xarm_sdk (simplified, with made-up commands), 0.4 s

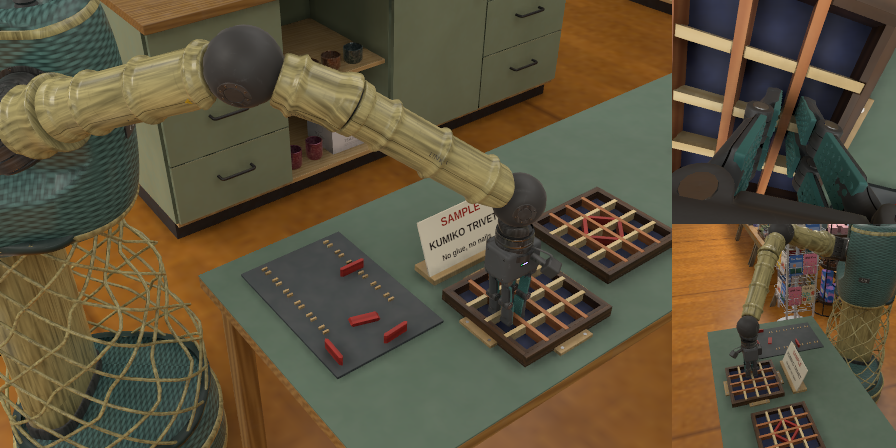R 948 -345 27, 1 -1 -100, -78 -62 -1, 16. Base. Camera 747 -1398 982, -7 80 -59, 100 7 -3
arm.set_servo_cartesian([948.1, -344.9, 26.7, -179.5, -0.8, -51.7])
arm.set_gripper_position(125)
base.move(0.0, 0.0, 0.0)

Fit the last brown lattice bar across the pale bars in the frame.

arm.set_servo_cartesian([947.9, -344.0, 50.4, -179.5, -0.8, -51.7])
base.move(-0.1, 0.0, 0.0)
